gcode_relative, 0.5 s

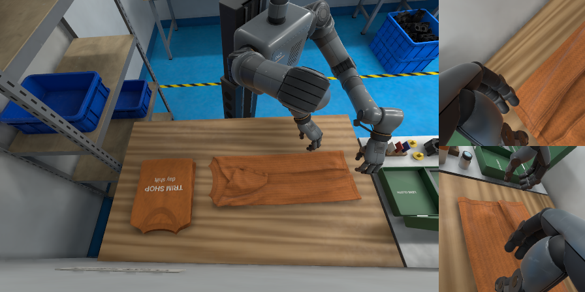R 372 -71 137, -1 0 -100, 100 2 -1, 36, tips 17 20 124, 26 73 124, 6 73 124, -15 73 121. L 593 -9 122, 0 -1 -100, -59 80 0, 35, tips 16 -21 123, 26 -73 124, 6 -73 124, -15 -73 121. Base. Camera 469 -637 957, -39 28 -87, 69 72 -8

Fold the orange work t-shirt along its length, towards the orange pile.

T1 G91 G1 X0.0 Y0.0 Z0.0 A0.0 B0.0 C0.0 S36.3
T2 G91 G1 X-17.7 Y15.5 Z-14.5 A0.1 B-0.3 C-16.2 S35.7
